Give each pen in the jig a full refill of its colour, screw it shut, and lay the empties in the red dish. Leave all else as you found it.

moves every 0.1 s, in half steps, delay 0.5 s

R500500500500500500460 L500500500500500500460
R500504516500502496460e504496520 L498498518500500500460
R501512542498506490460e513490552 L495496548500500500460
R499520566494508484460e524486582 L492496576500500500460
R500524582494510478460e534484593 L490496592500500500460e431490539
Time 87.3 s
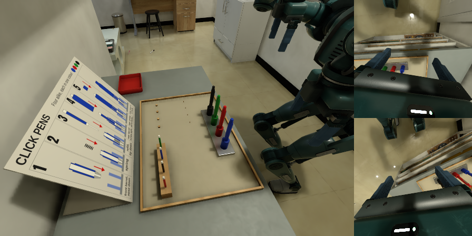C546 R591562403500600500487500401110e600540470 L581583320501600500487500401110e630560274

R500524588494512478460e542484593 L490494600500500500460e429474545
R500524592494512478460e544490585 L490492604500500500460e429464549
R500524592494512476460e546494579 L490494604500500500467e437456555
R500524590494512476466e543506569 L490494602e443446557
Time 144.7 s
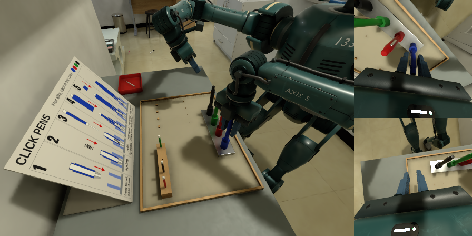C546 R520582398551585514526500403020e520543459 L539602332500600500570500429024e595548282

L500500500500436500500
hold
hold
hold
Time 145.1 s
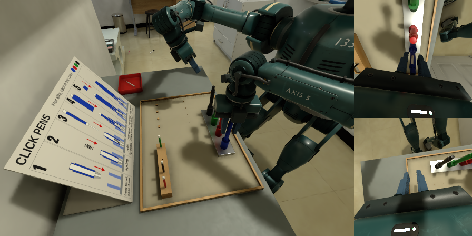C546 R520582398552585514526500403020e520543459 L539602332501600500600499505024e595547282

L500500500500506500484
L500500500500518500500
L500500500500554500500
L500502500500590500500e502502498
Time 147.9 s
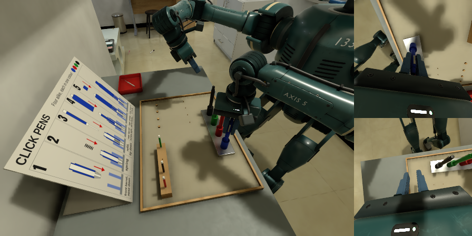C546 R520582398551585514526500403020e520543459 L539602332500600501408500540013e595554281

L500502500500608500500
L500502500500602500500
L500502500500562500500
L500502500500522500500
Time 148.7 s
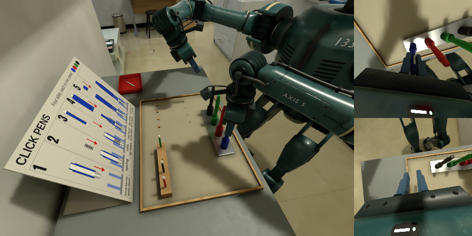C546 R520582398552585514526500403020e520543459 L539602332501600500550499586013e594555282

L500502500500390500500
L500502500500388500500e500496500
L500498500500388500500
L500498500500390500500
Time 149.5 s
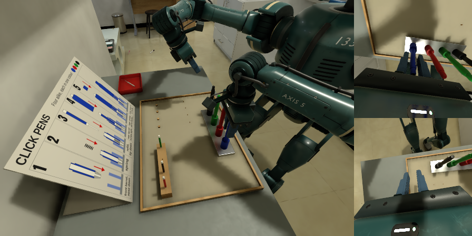C546 R519582398552585514526500403020e520543460 L539602332501600500481500598024e594554282

L500502500500390500500
L500502500500390500500e500492500
L500500500500390500500
L500500500500390500500
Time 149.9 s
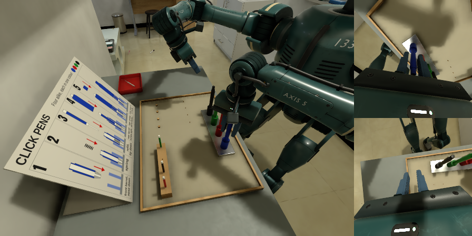C546 R519583398552585514526500403020e520544459 L539602332501600501415500553024e595553282

L500502500500390500500
L500500500500390500500e500488502
L500498500500390500500
L498498500500388500500
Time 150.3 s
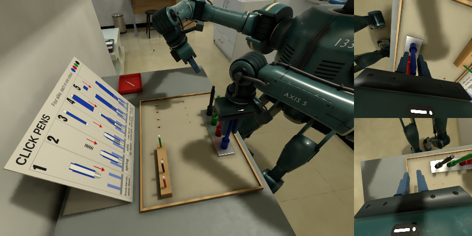C546 R519582398552585514526500403020e520543459 L539602332500600500407501462024e595552281

L500500500500390500500
L500500500500390500500
L500500500500390500500e502488500
L500500500500390500500
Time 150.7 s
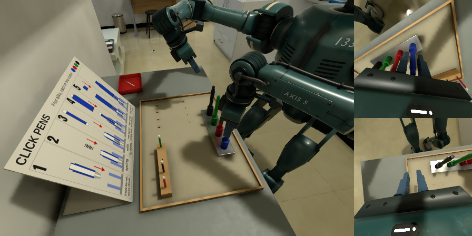C546 R520582398552585514526500403020e520543459 L540602332500600500455500410024e595551282

L500500500500390502500
L500500500502390502500
L500500500502390500500e502488500
L500500500500390500500
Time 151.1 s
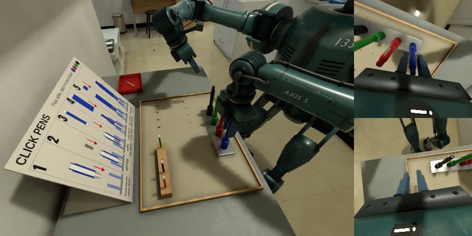C546 R519582398552585514526500403020e520544459 L539602332501600500537500407024e595550282

L500500502500390500500
L500500500500396500500
L500500500500436500500
L500500500500478500500
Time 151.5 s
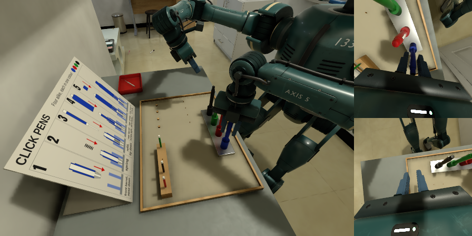C546 R520582398552585514526500403020e520543459 L539602332500600500593500464024e595549282

hold
hold
L500500500500506500485
L500500500500518500500
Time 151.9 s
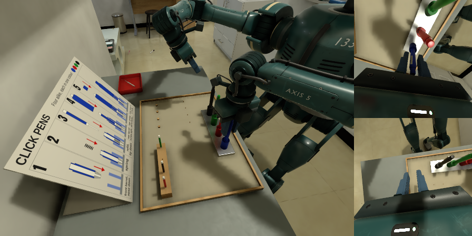C546 R520582398552585514526500403020e520543459 L539602332501600500590499543024e595546282

L500500500500552500500
L500500500500590500500e500502500
L500500500500606500500
L500500500500608500495
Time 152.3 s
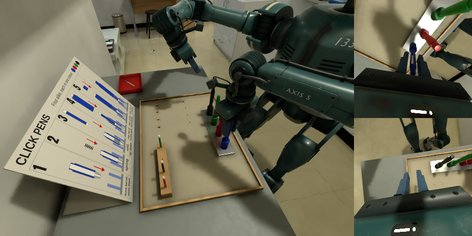C546 R520582398552585514526500403020e520543459 L539602332501600500585499552024e595546282

L500500500500610500504
L500500500500610500500e502502498
L500500500500610500500
L500500500500610500500
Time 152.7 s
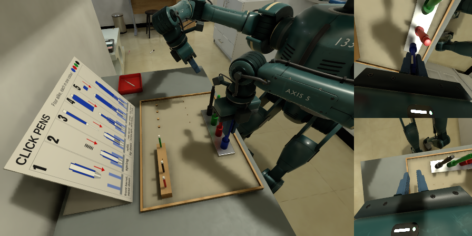C546 R520582398552585514526500403020e520543459 L539602332501600500599499516013e595547282

L500500500500610500500
L500500500500608500500e498506500
L500500500498608500500
L500500500498610500500
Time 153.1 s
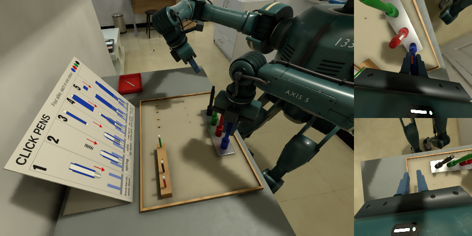C546 R519582398552585514526500403020e520544459 L539602332500600500579500439013e595549282

L500500500500610500500e498502502
L500500500500610500500
L500500500500610500500
L500500500500608500500
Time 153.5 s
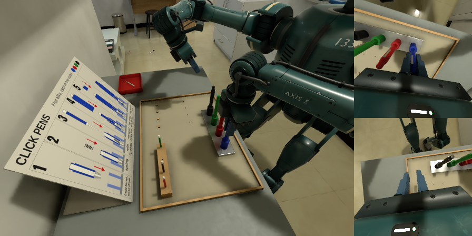C546 R519582398552585514526500403020e520543459 L539602332500600501499501400013e595551282

L500500500500610500500e500502500
L500500500498610500500
L500500500498608500500
L500500498500610500500
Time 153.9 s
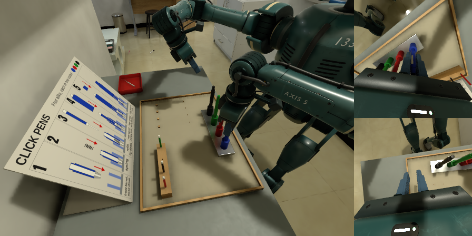C546 R520582398552585514526500403020e520543460 L539602332500600501432501427013e595552282

L500500498500610500500e502500498
L500500498500610500500
L500500500500610500500
L500500500500608500500
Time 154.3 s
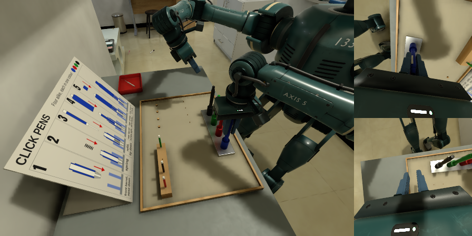C546 R520582398552585514526500403020e520543459 L539602332501600500400501500013e594553282

L500500500498610500500e498498502
L500500500500610500500
L500500500500608500500
L500500498500602500500
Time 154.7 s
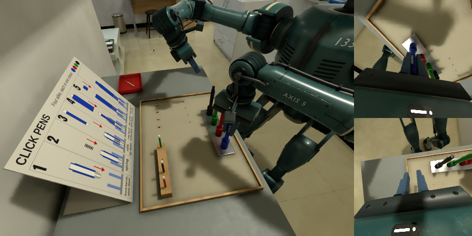C546 R520582398551585514526500403020e520543459 L539602332501600501432500574013e594554282

L500500500500564500500
L500500500500522500500
hold
hold
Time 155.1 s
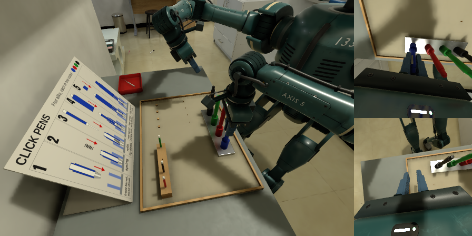C546 R520582398552585514526500403020e520543459 L539602332501600500508500600013e594554282

L500500500500456500514e500492500
L500500500500410500511
L500500500500394500500
L500502500500392500500e504494498
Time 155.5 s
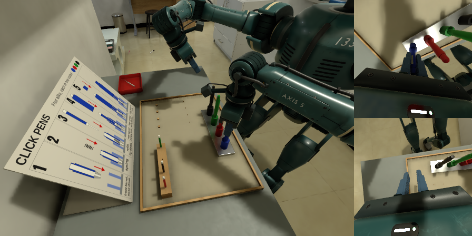C546 R520582398552585514526500403020e520543459 L539602332501600500554499584013e594555282

L500502500500392500500
L500500500500392500500
L500498500500392500500
L500500500500392500500
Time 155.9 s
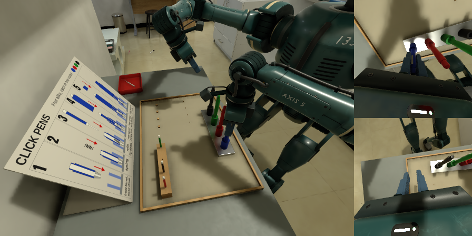C546 R520582398552585514526500403020e520543460 L539602332501600500524500597013e594554282

L500500500500392500500e500492500
L500500500500390500500
L500500500500392500500
L500502500500394500500
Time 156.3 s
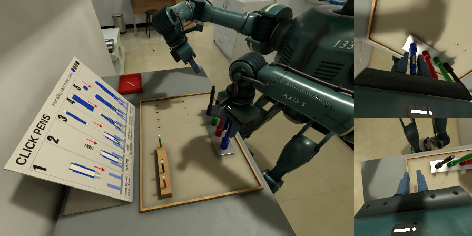C546 R519582398552585514526500403020e520544459 L539602332501600501446500584024e594554282

L500500500500392500500e500494500
L500500500500400500500
L500500500500438500500
L500502500500478500500
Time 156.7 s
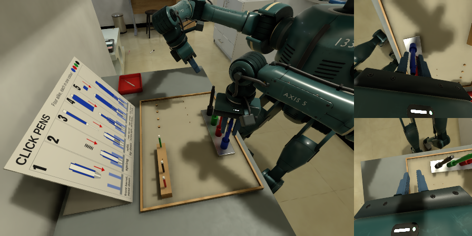C546 R520582398551585514526500403020e520543459 L539602332500600501402500518024e595553282

hold
hold
L500500500500506500485
L500500500500518500500
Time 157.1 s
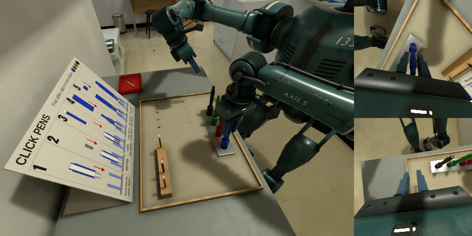C546 R520582398551585514526500403020e520543460 L539602332500600500418500443024e595552281

L500500500500550500500
L502500500500582500500e500500500
L502500500500598500500
L500500500500600498500
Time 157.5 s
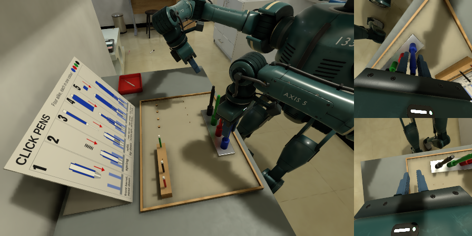C546 R520582398552585514526500403020e520543460 L539603332500600500424500435024e595552281

L500500500498600498500
L502500500498600500500e500500500
L502500500500602500500
L502500498500598498500
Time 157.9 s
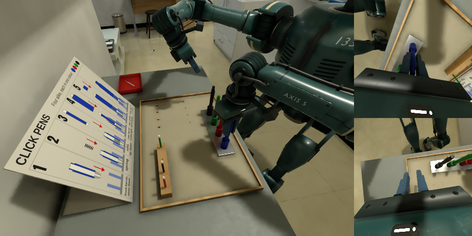C546 R519582398552585514526500403020e520543460 L539603332500600500406500466015e595553281

L500500498500588498500
L500500500500574500500e498496502
L502500500498568500500
L502500498498568500500
